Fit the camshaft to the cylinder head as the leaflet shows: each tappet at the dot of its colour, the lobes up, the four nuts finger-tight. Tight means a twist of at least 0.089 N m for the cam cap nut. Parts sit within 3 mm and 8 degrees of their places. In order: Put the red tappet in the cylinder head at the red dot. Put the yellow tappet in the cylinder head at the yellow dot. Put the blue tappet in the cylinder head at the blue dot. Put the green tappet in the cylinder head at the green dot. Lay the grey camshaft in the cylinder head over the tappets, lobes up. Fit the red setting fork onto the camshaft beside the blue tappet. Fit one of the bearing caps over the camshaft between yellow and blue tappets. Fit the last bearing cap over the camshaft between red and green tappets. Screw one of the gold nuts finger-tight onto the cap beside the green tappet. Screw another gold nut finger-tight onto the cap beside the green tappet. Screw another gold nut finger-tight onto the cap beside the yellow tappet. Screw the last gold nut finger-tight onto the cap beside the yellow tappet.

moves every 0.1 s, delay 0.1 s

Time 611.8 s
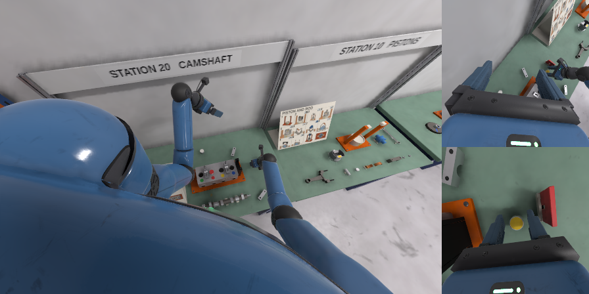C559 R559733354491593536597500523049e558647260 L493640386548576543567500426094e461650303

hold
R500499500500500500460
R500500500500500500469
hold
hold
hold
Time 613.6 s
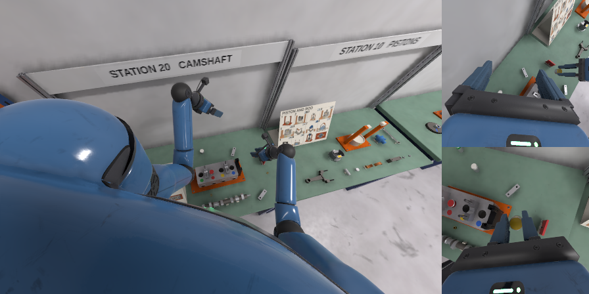C559 R548690352458579544571499570029e559652248 L493640386548576543567500426094e461650303

R455470486501475503500
R450480483500475500500
R446492481499475498500
R444502481498474495500
R448514482497475492500
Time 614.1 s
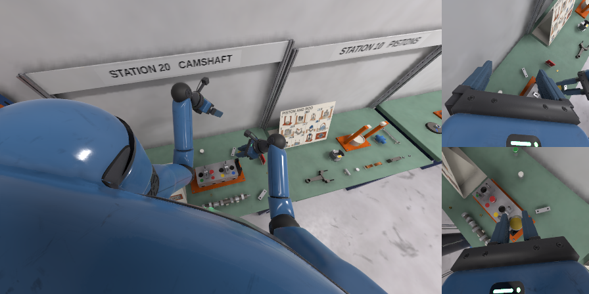C559 R521679343442579520532499595029e555651253 L493640386548576543567500426094e461650303

R454524483498477491500
R463534485499478490500
R473541489500480489500
R484545492501482489500
R492545495502485491500
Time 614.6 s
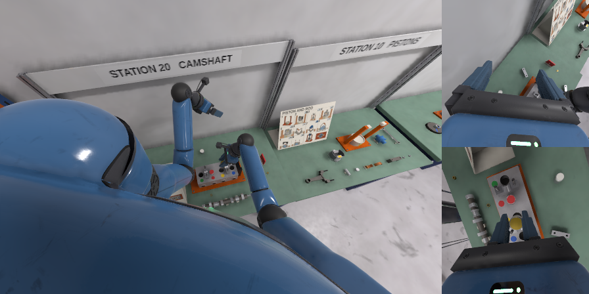C559 R500697336455589495489500599029e545646260 L493640386548576543567500426094e461650303

R497535498502490494500
R500523499501495497500
R500511500
hold
R500499499
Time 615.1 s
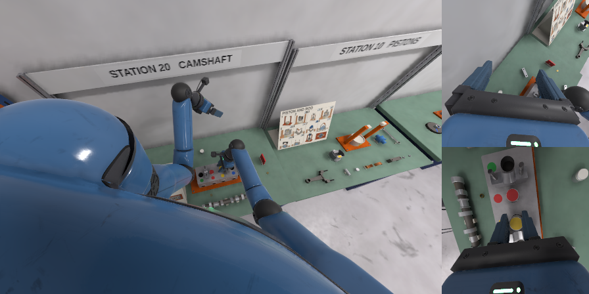C559 R499711335463593491476500597029e541644264 L493640386548576543567500426094e461650303

hold
hold
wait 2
R500501499
R500502499
R500503499
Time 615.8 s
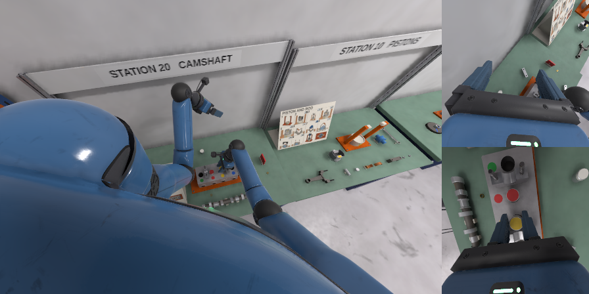C559 R499711335463593491476500597029e541644263 L493640386548576543567500426094e461650303

R499504500
R500505500
R500505500
R500506499
R500505499
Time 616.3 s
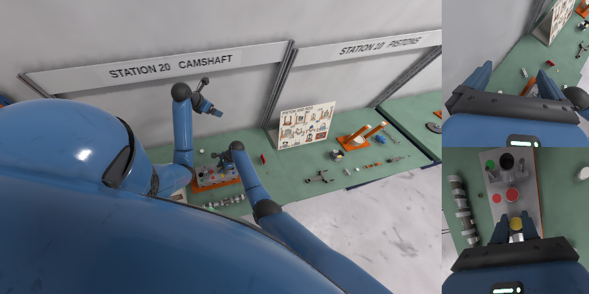C559 R499713335463593492476499597029e541644264 L493640386548576543567500426094e461650303

R500505499
R500504499500500499510 L500499499
R500501499500500499506
hold
hold
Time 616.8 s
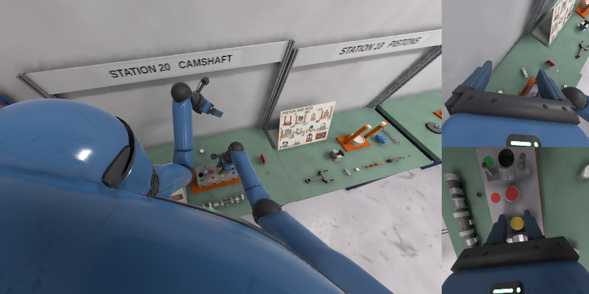C559 R499716335464593492476500597039e541643264 L493640386548576543567500426094e461650303

hold
hold
hold
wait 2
R500492499 L490506498500500500460
R501484499500501501500 L479514495500500500460
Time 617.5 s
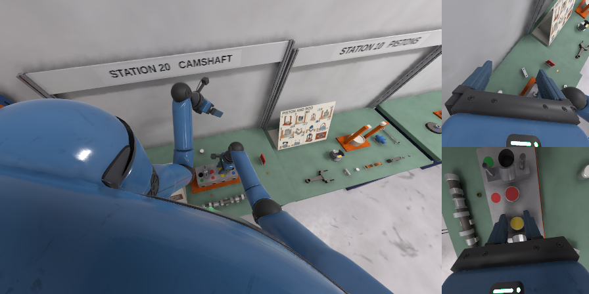C559 R499716335464593491476500597035e541643264 L493640386548576543567500426094e461650303

R506474497499505504500 L468521493501500499460
R512467493498509507500 L459527492
R525466488498513509500 L453531490501500499465
R538471483499516511500 L451533490501499499500
R547479479499519513500 L451534490
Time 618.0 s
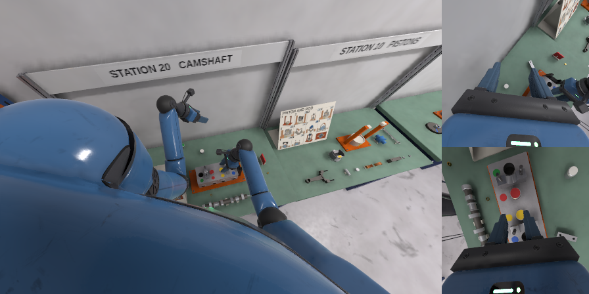C559 R505701332455589495489500599035e547649256 L474653383549575544567499426054e455654292

R552485477500521513500 L452534489501500500500
R556490477501523511500 L451534489500500501500
R557493477501523509500 L449534490
R557495477502523507500 L449534490498499502500
R557496478501523504500 L449535490497499503500
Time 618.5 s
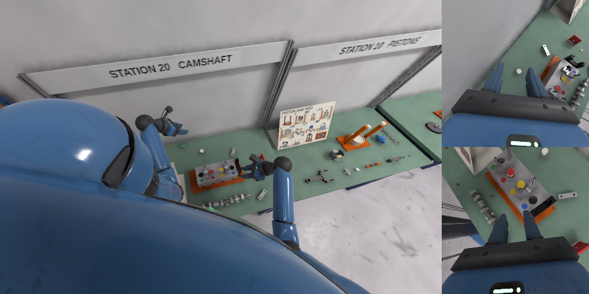C559 R533693320439577519529500596035e556657230 L446672377550575545567499426048e450656284

R558496477500522501500 L449535490497499505500
R559497477500521499500 L448535490496500505500
R556497478499519499500 L449535489495500506500
R551497479498517498500 L448535489494499507500
R540498484498512498500 L448535490494499507500
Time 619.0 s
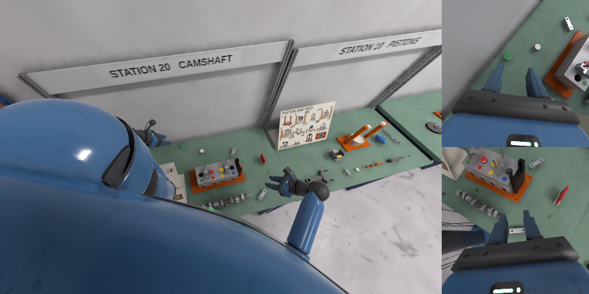C559 R565690307449575543564500577035e553658215 L418692371544580540568500426048e442655286

R528500489499507499500 L448535489493499507500
R515500495499504499500 L448536489493499508500
R505500498 L449536490494500508500
L452534490494500507500
L459531491495500506500
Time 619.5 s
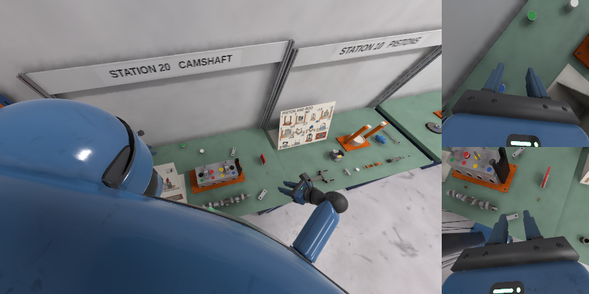C559 R578689301457577547574500567035e552658214 L390712365534589531568499427048e429649294

L472526495496500505500
L484520498
L493511499
hold
hold
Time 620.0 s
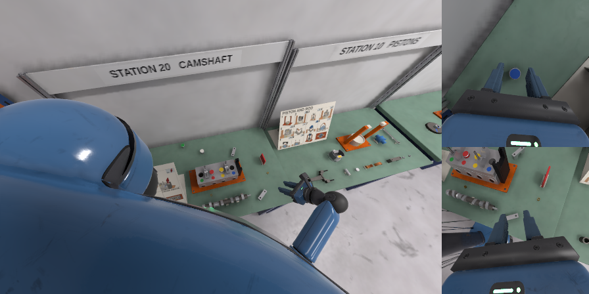C559 R578689301457577547574500567035e552658214 L377725362529592526568499427048e418641300

hold
R500500500
hold
hold
L502510499
L503519498500499501500
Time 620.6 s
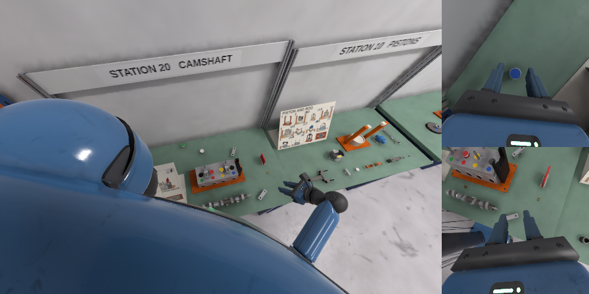C559 R578690302457577547574500567035e552658214 L376725362528593526568500427048e418641300

L502519499
L501516500
L500509500
hold
hold
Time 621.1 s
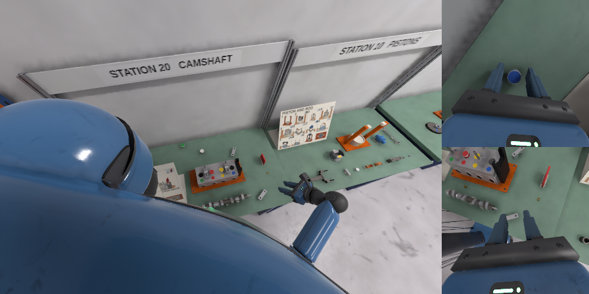C559 R578690302457577547574500567035e552658214 L377734362527593526569500428048e414638303

L500499499500500500460
L500500500500500500460
L500500500500500500460
hold
hold
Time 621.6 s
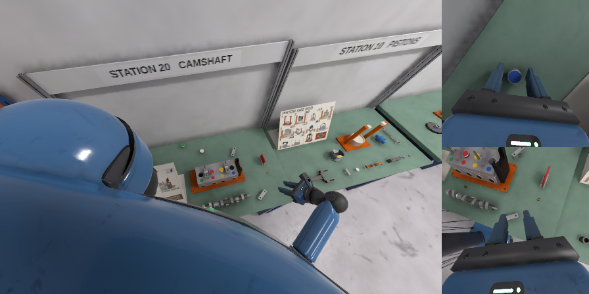C559 R578690302457577547574500567035e552658214 L377733362527593526569500428042e414638303

L500500500500500500465
hold
hold
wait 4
L501492501
L504483503
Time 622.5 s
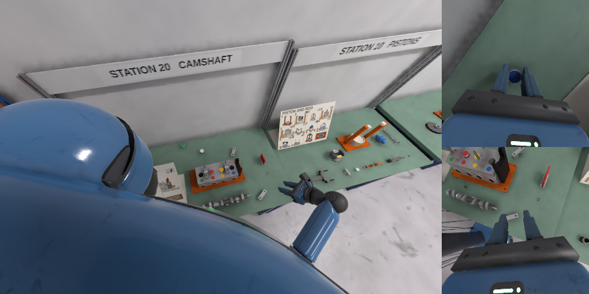C559 R578690302457577547574500567035e552658214 L377733362527593526569500428028e414638303

L513473507
L523466511
L536463511501501499500
L546463510502502497500
L553465506504503495500
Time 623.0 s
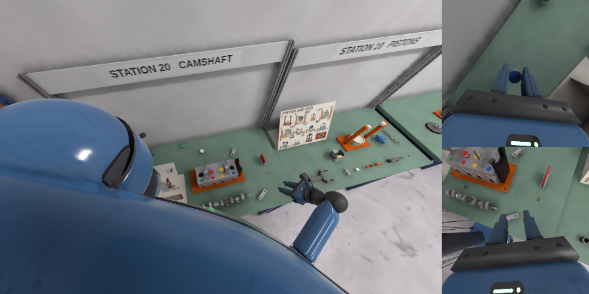C559 R578690302457577547574500567035e552658214 L390716367527593526568501427028e428647296

L556467502506505493500
L558470498507506491500
L558473497506506491500
L560476497506506491500
L561477498506507491500
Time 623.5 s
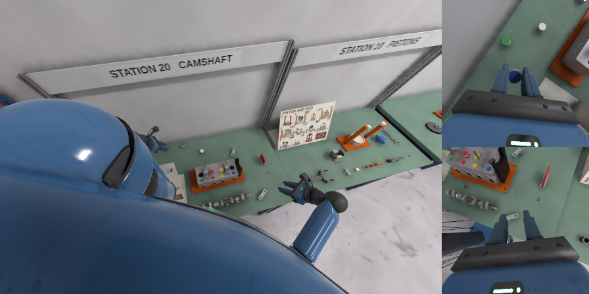C559 R578690302457577547574500567035e552658214 L420700367541585533562501421028e444655285

L562480500505507492500
L563483501504507493500
L563487502503507494500
L563489504502507496500
L562492506501507498500
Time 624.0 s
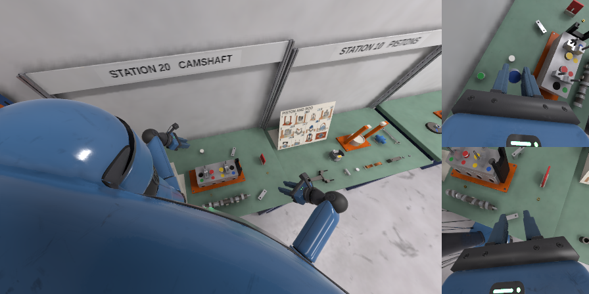C559 R578690302457577547574500567035e552658214 L455690367554578532551500414028e454658276

L562495506500507499500
L563499505500507501500
L562502503499507503500
L561505499498506505500
L560509494497506506500
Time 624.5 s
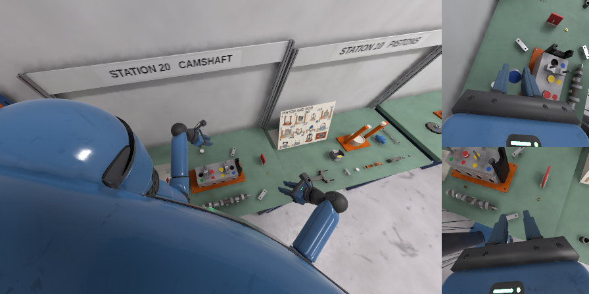C559 R578690302457577547574500567035e552658214 L489689369555580524539500408028e458658276

L557514484497507507500
L551517474497506508500
L542522463497506509500
L532526456497506509500
L521526457497505507500
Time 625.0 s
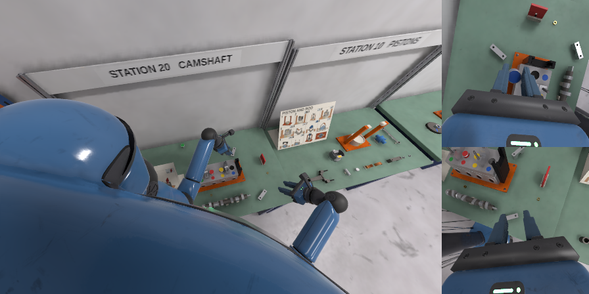C559 R578690301457577547574500567035e552658214 L516699355544589513528500404028e461658274

L513525463498504506500
L507522474499502504500
L503516486499501502500
L501509495
L500503499
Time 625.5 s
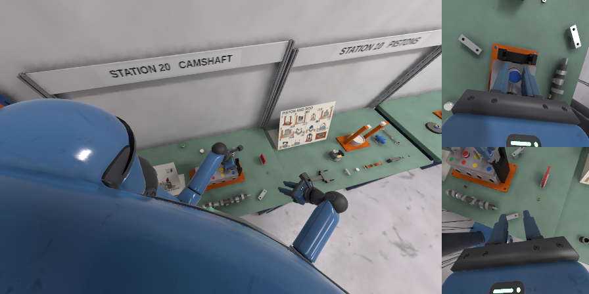C559 R578690302457577547574500567035e552658214 L521711340537593509523500403028e459658267

hold
hold
L500499500
hold
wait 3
L501500501
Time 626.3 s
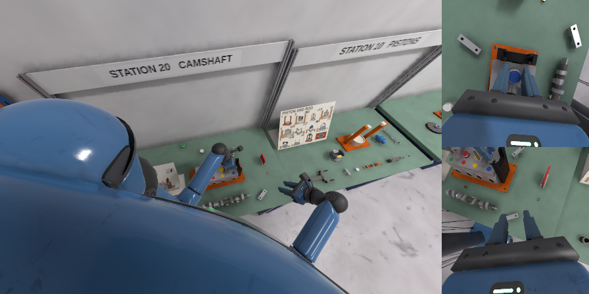C559 R578690302457577547574500567035e552658214 L521711340537593509523500403028e458658266

L501501501
L500503500
L500505500
L500505500
L500505500
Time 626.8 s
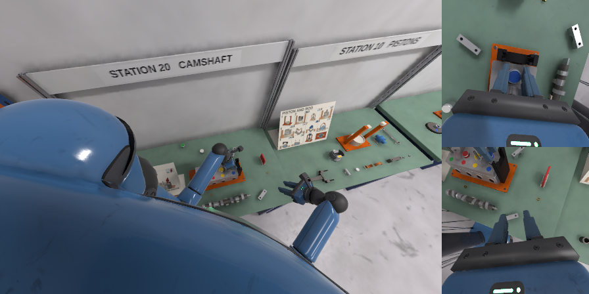C559 R578690302457577547574500567035e552658214 L521712340537593508523500403028e459658267

L500506500
L500507500
L501506500
L501504500500500500510
L501502500500500500506
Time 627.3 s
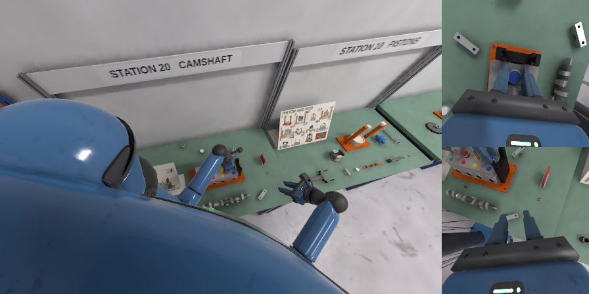C559 R578690302457577547574500567035e552658214 L521715340537593508523500403028e459658267

hold
hold
L500499500
hold
hold
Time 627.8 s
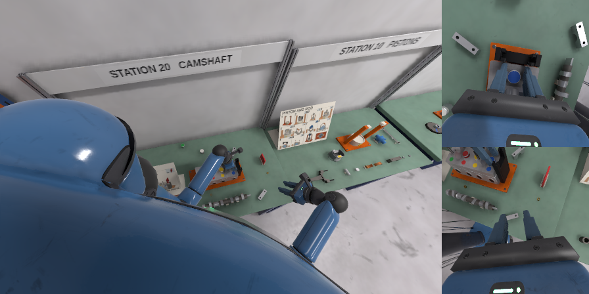C559 R578690302457577547574500567035e552658214 L521716340536593508523500403034e459658267

hold
L500492500
L499483501501500499500
L497472502501499497500
L492464505501498495500
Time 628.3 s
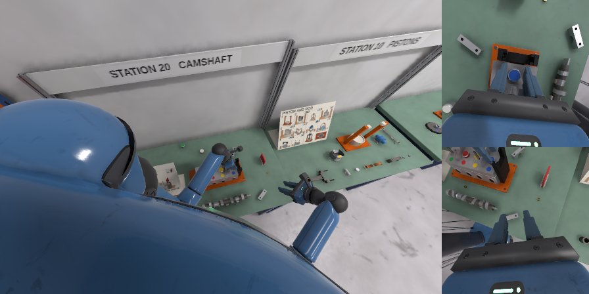C559 R578690302457577547574500567035e552658214 L521711341538592509523500403034e459658266

L483462512502498493500
L473465518502498491500
L462472525503497490500
L454481530503497490513
L450490532503497491500
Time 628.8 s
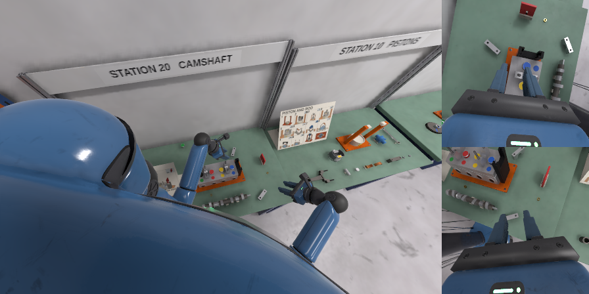C559 R578690302457577547574500567035e552658214 L507692350551585515528500404034e458658265

L447496534503496492500
L446498534502495494500
L445499534501495496500
L444500534501496499500
L443501534500496502500
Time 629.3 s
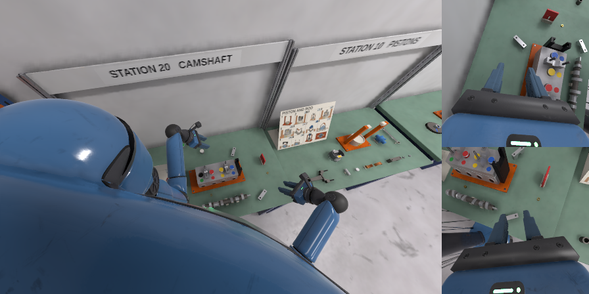C559 R578690302457577547574500567035e552658214 L477690369560577523535500406047e457658276

L443503533498496505500
L444506533497496507500
L447515530496496509500
L452524526496496510500
L461533521496496510500
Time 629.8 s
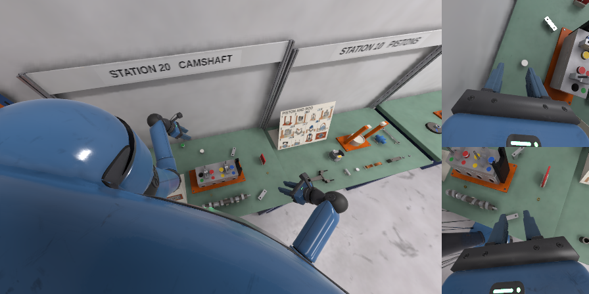C559 R578690302457577547574500567035e552658214 L447695386550583523542500409047e447652296

L470542516496496510500
L479548511496497509500
L486550506496497509500
L493542503497498507500
L498530501499499504500
